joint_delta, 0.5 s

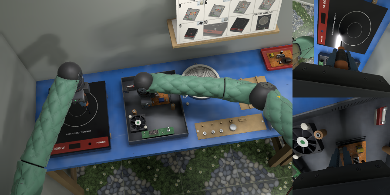R joints 62 5 -79 75 -119 90 -15, 783 199 35, 0 0 -100, 99 -12 0, 13. L joints 60 62 -56 100 77 -99 116, 772 469 247, 0 0 -100, 99 -12 0, 29. Torso joints 768. Base. Camera 105 317 1415, 46 -8 -89, -26 -96 -5

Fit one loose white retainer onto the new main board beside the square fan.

R494498495489496490495487 L500499500498500500499471 B500500500
